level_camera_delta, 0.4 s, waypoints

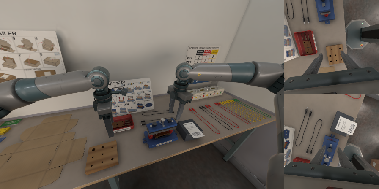R 193 386 431, 0 100 0, 43 0 -90, 51. L -155 379 327, 0 100 0, 29 0 -96, 76. Base. Camera 1377, 0 50 86, 100 0 0

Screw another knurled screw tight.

R602474514500404501549 L501500500 B500500500
